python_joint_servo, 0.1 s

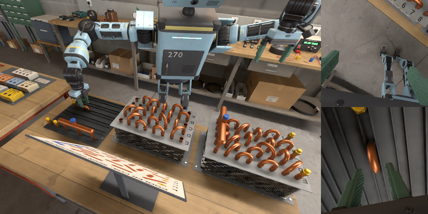R joints 78 95 -88 93 -88 61 -71, 308 -627 73, 1 0 -100, -93 37 0, 36. L joints 142 60 -95 104 114 -110 48, 409 332 440, 0 0 -100, 0 -100 0, 110. Torso joints 473. Base. Camera 1027 -199 705, -74 6 -67, 4 100 5
right.servo_j([1.355, 1.663, -1.543, 1.626, -1.544, 1.070, -1.235])
right.gripper.move(0.036)
left.servo_j([2.484, 1.043, -1.656, 1.820, 1.989, -1.918, 0.838])
left.gripper.move(0.110)
torso.move(0.473)
base.move(0.000, 0.000, 0.000)

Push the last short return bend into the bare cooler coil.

right.servo_j([1.327, 1.639, -1.566, 1.593, -1.538, 1.020, -1.246])
